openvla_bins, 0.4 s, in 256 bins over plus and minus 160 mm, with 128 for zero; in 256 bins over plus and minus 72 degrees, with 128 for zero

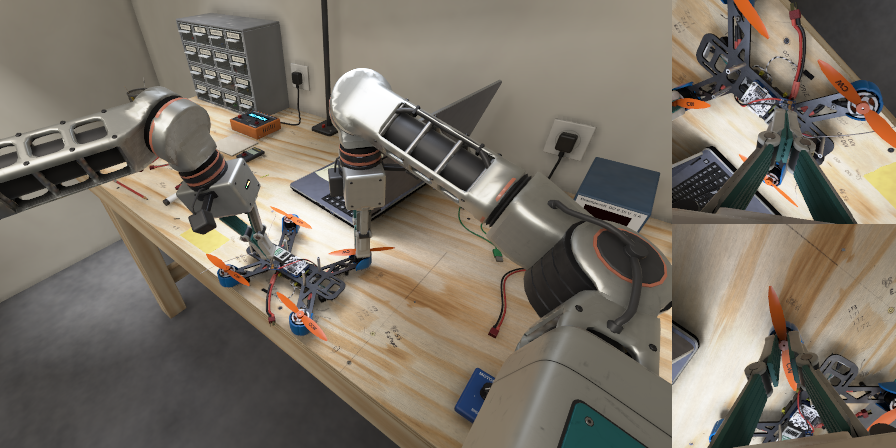R 48 39 643, 6 77 64, 9 63 -77, 11. L -127 45 628, 33 65 68, -94 13 33, 0. Camera 504, -3 -78 -63

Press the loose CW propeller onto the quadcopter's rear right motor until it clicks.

128 123 123 129 128 128 42 128 128 128 128 128 128 0
